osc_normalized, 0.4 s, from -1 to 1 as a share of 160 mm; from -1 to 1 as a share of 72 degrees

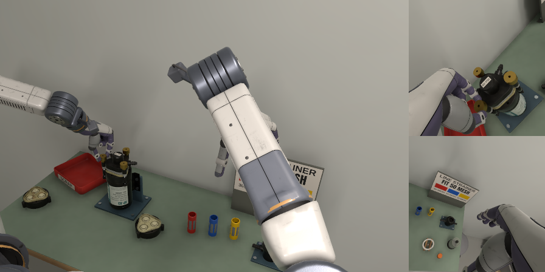R 513 -216 474, 0 0 -100, 100 0 0, 96, tips 15 -12 123, 21 106 124, 4 106 125, -13 107 122, -28 104 102. L 545 302 206, -1 -1 -100, -100 -9 1, 7, tips 15 -31 124, 16 -62 125, 7 -45 63, -10 -43 56, -22 -42 51. Camera 13 -544 875, 66 55 -52, 67 -74 6

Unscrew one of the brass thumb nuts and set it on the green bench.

[0.000, 0.000, 0.000, 0.000, 0.000, 0.000, -1.00, 0.000, 0.000, 0.000, 0.000, 0.000, 0.000, 0.000, 0.000, 0.000, 0.000, 0.000, 0.000, 0.000, 0.000, 0.000, 0.000, 0.007, 0.001, 0.004, -0.002, 0.691, 1.00, 0.001, 0.026, 0.007, -0.006, -0.022, 0.007, 0.000, 0.000, 0.000, 0.000, 0.000, 0.000, 0.000, 0.000, 0.000]
